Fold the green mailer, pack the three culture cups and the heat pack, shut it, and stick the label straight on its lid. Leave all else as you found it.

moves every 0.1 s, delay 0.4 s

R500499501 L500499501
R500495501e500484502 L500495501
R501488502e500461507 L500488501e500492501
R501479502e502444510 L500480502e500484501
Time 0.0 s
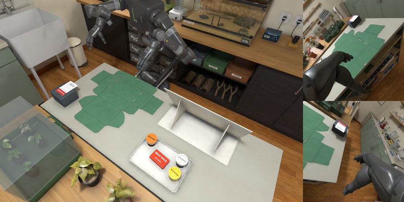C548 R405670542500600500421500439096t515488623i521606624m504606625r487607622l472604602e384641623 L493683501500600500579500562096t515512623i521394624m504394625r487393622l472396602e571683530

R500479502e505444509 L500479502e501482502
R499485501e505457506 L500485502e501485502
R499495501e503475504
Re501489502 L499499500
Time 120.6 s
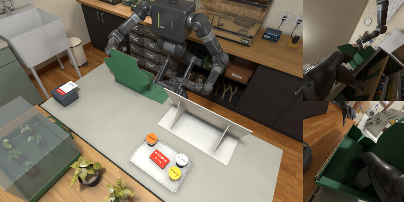C548 R461708493500600499578500437064t515508624i520589625m504584625r488586622l472588609e433675581 L546715478411546499546587483094t515507624i521399626m504398625r488398622l472400605e635694535

Ri501497500m500505502 L499518498497499505500t500498499i500504500m500505500r500504500
Ri501496500 L497518499497498505500t500495500i500506500m500505500l500503501
L495517499496497505500t500494500i500506500m500505500r500504500l500503501
Rt501503500i500496500 L493515498497497505500t500494500i500505500m500505500r500504500l500505502
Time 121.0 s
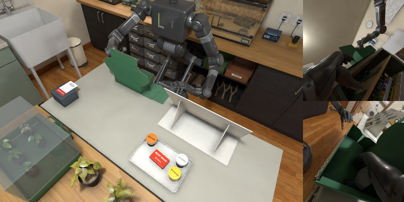C548 R461708493500600499578500437063t515508624i520588625m504584625r488586622l472588609e433675581 L547721477408539497539590481087t515503625i521402625m504401625r488403622l472404607e630698535

Ri500496500 L493511497498497504500t500495500i500506500m500505500r500504500
Ri500496500 L492506494499498502500t500495500i500506500m500505500r500505500l500506501
Rm499506501 L490501491t500495500i500505500m500505500r500505500
L488499487t500495500i500505500m500505500r500505500l500504500
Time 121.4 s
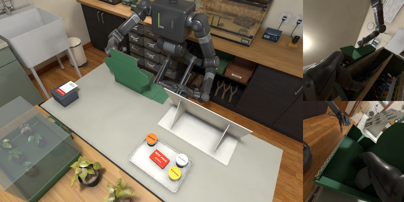C548 R461708493500600499578499437063t515508624i521586625m504584625r488586622l472588609e433675581 L546728476406532492533592477075t515498624i521409625m504407625r488408622l472408608e623702535

Ri500497500m499506502 L487497486t499495500i500505500m500505500r500505500l500503500
L488496487t500495500i500505500m500505500r500505500l500504500
Rt502503501 L490495491t500495500i500505500m500505500r500505500l500504500
L490491495t500496500m500505500r500505500
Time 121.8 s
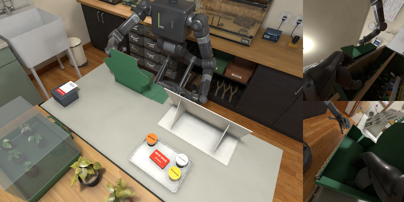C548 R460708493500600499578499437062t515508624i521585625m504585625r488586622l472588609e433675581 L542730473405529490530592477061t515492624i521416625m504414625r488414622l472415609e617704533

L489484501t500499500i500501500m499500500
L489476504500501499500t500494500i500503500m500501500
L490471504500502497500t500498500i500501500m500502500
Ri499500500 L492466502499505494500t500496500i500503500e520490495
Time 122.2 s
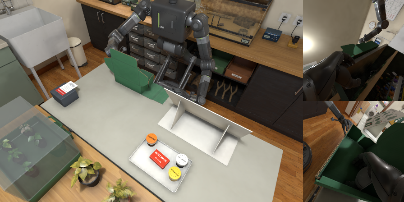C548 R460708493500600499578500437061t515508624i521583625m504585625r488586622l472588609e433675581 L538728470405529490531592477050t515486624i521422625m504420625r488420622l472420609e614705530

Rm499506501 L494462500499510487500t500501500i500499500e528480480
L495459499498514482500e531472466
Ri500501500 L492459499497515480500e526468459
L488462500497514481500r499499500
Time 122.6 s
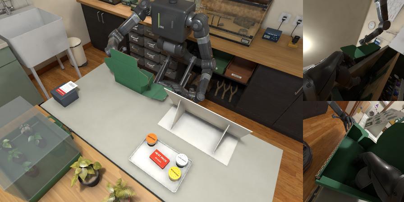C548 R460708493500600499578500437060t515509625i521583625m504585625r488586622l472588609e433675581 L535719471405531491532592476045t515483624i521424625m504422625r488423622l472420609e617704532

Ri500502501 L481465500496513483500m500499500
Rm500506502 L476467499496513484500
Rt501502500 L471471497496512484500
Ri501502500 L468474496497511484500m499498500
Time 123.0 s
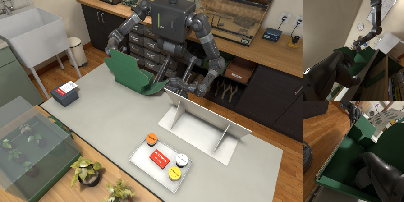C548 R460708493499600499578500437060t515509625i521583625m504585625r488586622l472588609e433675581 L532703472417555508549580465045t515483624i521423625m505424625r488423622l472420609e629692517

L466478496499509484500
L465481497502508485500m499498501
Rt501501500i501503500 L465486500507505486500m499498501
L469489501509503489500
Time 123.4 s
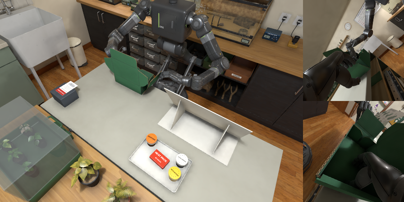C548 R460708493500600499578499437060t515509625i521584626m504586626r488586622l472588609e433675581 L523692472433572517558565452045t515484624i521423625m504424625r487422622l472420609e623683500

L481494501506501493500m500498500
hold
Rt500500499i500501499m499505501
Ri499501499 Lm501500500
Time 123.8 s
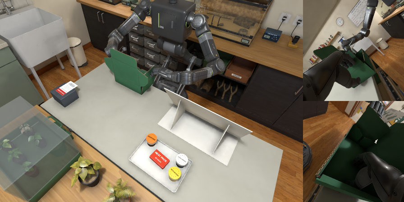C548 R460708493500600499578499437061t516509625i522585626m504586625r488586622l472588609e433675581 L511687472449582527565557451046t515484624i521423625m503422626r487422622l472420609e609678488

Rm499505501
hold
Rt500502500 L499500501
Rt500502501i500501501m500506502
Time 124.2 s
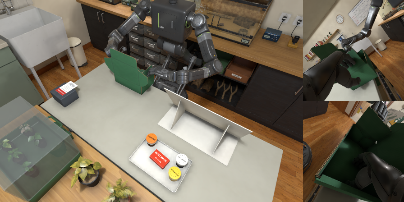C548 R460708493500600499578500437062t515508624i521585625m504585625r488586622l472588609e433675581 L509686472451582528567557452046t515484624i521423625m504421626r487422622l472420609e607678487

L499500501m500501500
L499500501
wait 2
Ri499500500m500505502 L492497502501499496500t500501500m500499499l500499500
L485495504501499493500i500499500r501499500
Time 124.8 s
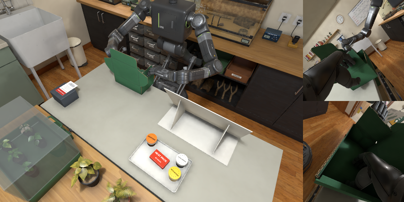C548 R460708493500600499578500437062t515508624i521586625m504585625r488586622l472588609e433675581 L509686472451582528567557452046t515484624i521423625m504422626r487422622l472420609e607678487

L480495506500499493500m500498500
L480499508499500494500r500499500
Rt499501500 L481504510498500495500i500496501m499498501e489497495
L482508511498500496500i500495501
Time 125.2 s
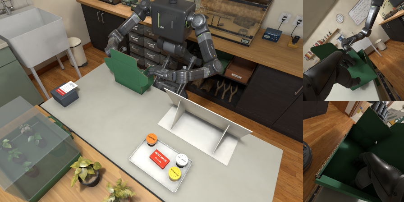C548 R460708493500600499578500437062t515509624i521586626m504585625r488586622l472588609e433675581 L508686473453583529569555452045t515484624i521423625m504424625r487422622l472420609e607678487

L486512509497500495500i500494500
L490513507496500493500i501496500
L493514504494500491500i501497500m501500500
L494517503492500489500t500499500i500502500m501501500r500501500l500501500
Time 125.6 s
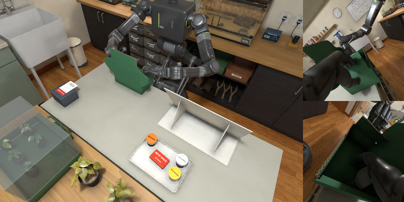C548 R460708493500600499578499437062t515508624i521586626m504585625r488586622l472588609e433675581 L501686476460588527573548452046t515484624i521424625m504422625r487421622l472419609e600676484

Ri500499500 L495519503492500488500t500496500
L495519502492500488500t500491499i499505500m500502500r500502500l500502500
L495519500493500490500i500503500r500505500l500505500
Ri501499500 L495518498494500492500t500495499
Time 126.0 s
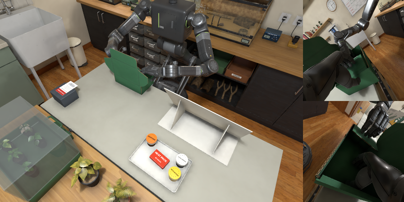C548 R460708493500600499578499437062t515509624i521586626m504585625r488586622l472588609e433675581 L498692478470593520578536448048t515484624i522420625m504423625r487421622l472419609e597675482

L496518496496499494500t500494499i500502500m500503500r500505500l500504500
Rm501506502 L497517495498500495500
L497515494498500496500t500493499i500503499r500501500l500502500
L498513493t500492499i500503499m500502500r500501500l500502500
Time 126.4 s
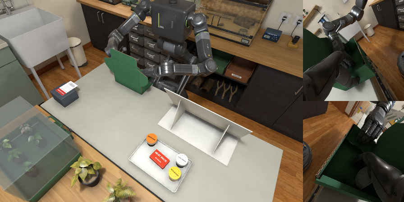C548 R460708493500600499578499437062t515508624i521586626m504585625r488586622l472588609e433675581 L497699478483598511581520446042t515480624i521424625m504423625r487426622l472424609e594673481

L498508494499500498500t500492499i500504500m500503500r500502500l500502500
Rt498501500 L498504494t500492499i500503500m500503500r500503499
Ri499499499m500505501 L498501494t500492499i500504500m500504500l500502500
L499500494t499490498i500505499m500505499r500503499l500502500
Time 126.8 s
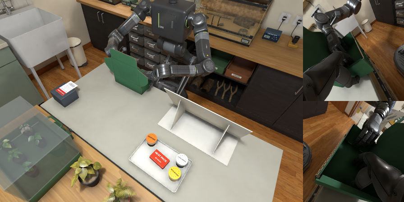C548 R460708493500600499577499437062t516509624i522585626m504585625r488586622l472588609e433675581 L497705476488599508582514445036t516477623i521426625m504426625r487427622l472426609e591674481

Lt499490498i500505499l500503500
Ri500501500 Lt498491498i500505499m500505499
Rt498500500i500501501 Ll501502500
Rm500505502
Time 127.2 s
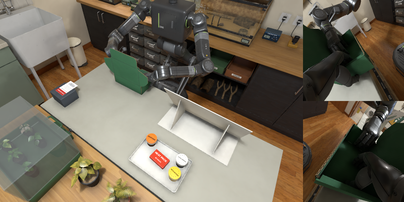C548 R460708493500600499577499437061t515509624i521584625m504586625r488586622l472588609e433675581 L497706474490599508583513445029t516473623i521429625m504429625r487429621l472428609e590674481

Lt498494499l500502500
L499499498t498486497i499507499m500505499
L500499498500500502500t499483495i499508498m500506498r500501500
Rm500505502 L500499497501500502500t499481494i499509498m500507498l500501500
Ri501501500 L500499497501499503500t499481494i500511498m500508498r500502500l500502500
Rt498500500 L500499497502499503500t499481494m500508498
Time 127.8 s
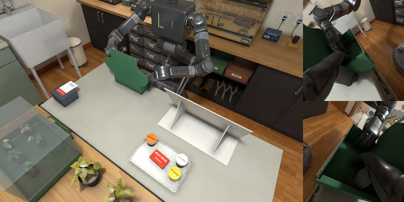C548 R460708493500600499577500437061t515509624i521585625m504586625r488586622l472588609e433675581 L497706474490599508583513445025t516472623i521431624m504431625r487430621l473432609e590673481

L501499497t499479493i500512497m500509497l501502500
Rm500504502 L501500497502500503500t499478492i499513496m500510496r501503500l501503499
L502500496502500503500t499477492i499514496m500511497
L502500496502499504500t499476491m501511496r500504499
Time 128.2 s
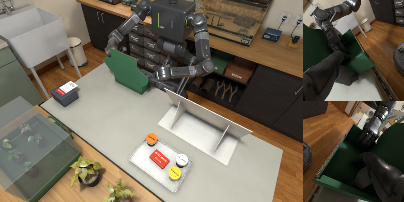C548 R460708493500600499577499437061t515509624i521585625m504585625r488586622l472588609e433675581 L497706473487599509582515445022t516469623i521433625m504432625r487431621l472433610e591674481

L501499496502499503500t499476491i500515496r500504499
L500499497t500476490i500515495m501511496r500504499
L499499498501500502500t500476490
Ri499500500 Lt499475490i499513496m500509497r500503500l500502500
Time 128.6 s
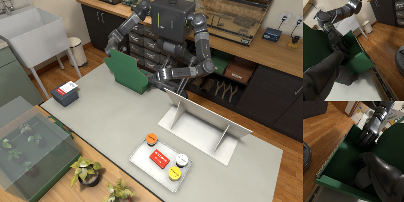C548 R460708493500600499577499437062t515509624i521585625m504585625r488586622l472588609e433675581 L498706473484598511581519445018t516467623i521434625m504434625r488432621l472434609e592675482

Lt499475489i499512496l500502500
L498499499500499500500t499475489i499512496m500508497l500502500
Rm500505501 L497501500499499499500t500475489i500512496r500502500l500503500
Rt497500500 L497503500498499497500m500507498
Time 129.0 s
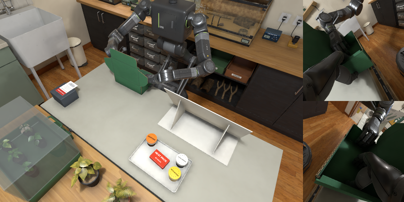C548 R460708493500600499577499437062t515508624i522585625m504585625r488586622l472588609e433675581 L498706472482598513581522446009t517463622i521439624m505438624r488436620l473435609e593676482

L497504500498500496500m500507498r500502500
R499511502t498500500 L497506500498500496500t499475488i499511496r500502500l501503500
Ri501499500 L496507500497500496500r500503499
Rm501505502 L496508501497500495500m500507497l501503499
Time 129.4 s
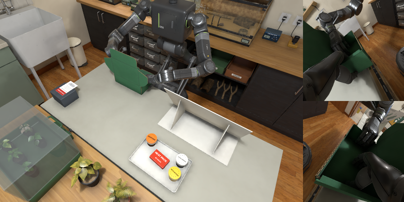C548 R460708493500600499577499437062t515508624i521585625m504585625r488586622l472588609e433675581 L498707472483598511582521446005t516462622i521442623m505441623r488438621l472437609e593675482

L496509501497499494500
L496509501498499495500
Lt503474487i499512495m500506498l500500501
L497509500
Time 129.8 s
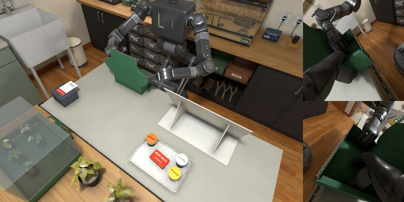C548 R460708493500600499577500437062t515508624i520586625m503585625r488586622l472588609e433675581 L499707472488599508582515445004t516460622i521442624m505441624r488440621l473438609e592674481

Rt498501500m501506501
Ll500502499
R499509502t499502500m501503501r500499500l500499500
R500502502502501500500t500506500i500497500m500499500 L498505500
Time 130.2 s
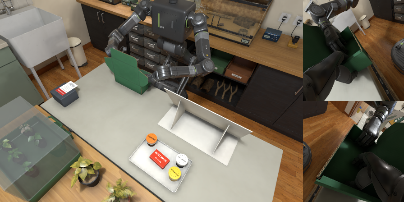C548 R460708493500600499577499436062t515508624i521585625m504585625r488586622l472588609e433675581 L499707472493600505583508445003t517460622i521442623m504441623r488440620l473439609e590673480

R501492503502503500500t501510500i500494500m500497500r500498500l500499500 L499502500
R501480503t501515499i500491500m500495500 L499500500
R501467503500501500500t500497500i500501500m500499500 L500499501
R501459505499500499500i500503500
R501463507499499498500
R500478505
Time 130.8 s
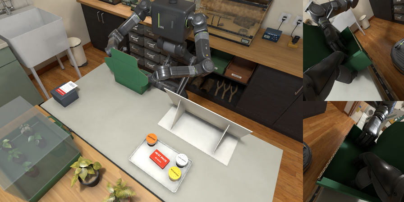C548 R461708493500600500576500435056t515513624i521583625m504584625r488585622l473586610e433675581 L498707472493600505583508445003t517460622i521442624m504441624r488440620l473439609e590673480

hold
R500499501500500500500
hold
hold
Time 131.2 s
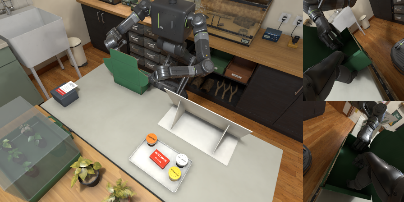C548 R461694495501600499575499434056t515511624i521583625m504583625r488584622l473586610e430670581 L498707472494600505583508445003t517460622i521441624m504441624r488440620l472440609e590673480

R498482507498500498500 L499498500
R496466513496500497500t500499500i500501500m500501500r500501500l500501500 L497498498499500501500
R490461522495503496500 L489498494
R486471530496507496500t500498500i500502500m500502500r500502500l500501500 L480498489
R480478537497510496500 L471498485
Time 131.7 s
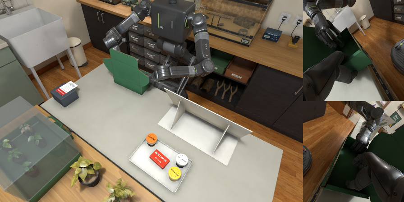C548 R461692495502600499576498435058t515510624i521583625m504583625r488584622l473586610e429670581 L498707472493600505583508445003t517459622i521441624m504441624r488440620l473440609e590673480

R477481541497512496500t501498500i500503500m500502500r500502500l500502500 L468498482
R476484542497513496500t501498500m500502500r500502500 L470499483499501500500t502475488i499516494m501509497
R478486542497514497500t500498500i500502500r500502500l500502500 L473499484
R479488541497515497500t500496500i500503500m500503500r500503500l500502499 L475499485
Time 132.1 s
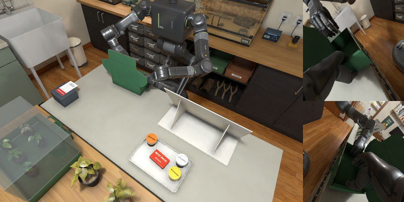C548 R457679504506600493572491431060t514509624i521584625m504585625r488585622l473588609e424668592 L493706469493600505583509445003t517459622i521441624m504441624r488440620l473440609e583672479

R478489542497517498500t500498500i500502500 L475499485500500500500
R477491543497519498500t500496500i500504500m500504500r500504500l500504499 L475499485
R479493541497519498500t500497500 L477499486
R487496528499513499500 L485499491
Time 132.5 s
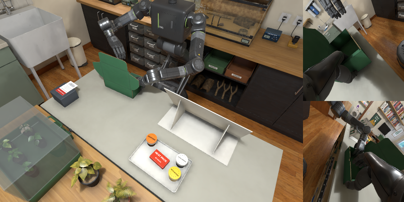C548 R448673519509599487558484420065t515507624i521587625m504587625r488587622l473590609e420666613 L481707462493600505582508444003t517459622i520441624m505441625r488441620l473440609e569668479

R495497512500505500500l499503499
hold
hold
hold
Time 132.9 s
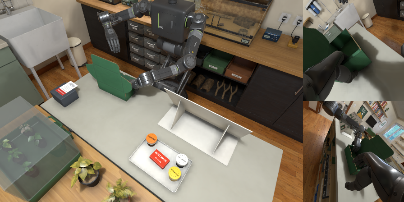C548 R439670535508598480536479409072t515503624i521591625m503591625r488591622l473591609e420659637 L472707456493600505582508444003t517459622i520441624m505441625r488441620l473440608e555662481

hold
L501498501
R502499502 L503498501t502474487i500517493m500509495r500501500
hold
